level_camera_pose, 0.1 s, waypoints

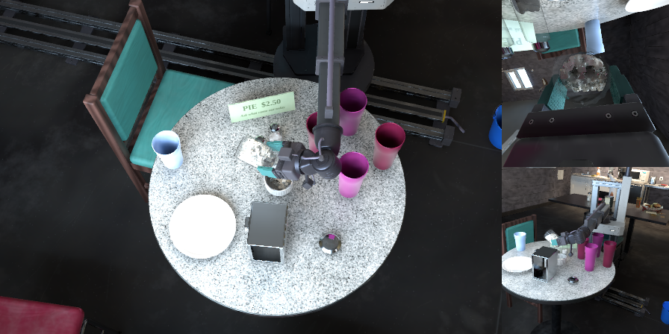R -57 1557 742, -87 39 31, -33 0 -94, 71. Base. Camera 1708, -6 91 42, 100 7 0
R486889436413539531467500406071 B500500500

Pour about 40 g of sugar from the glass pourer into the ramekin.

R486889436413539531467500406060
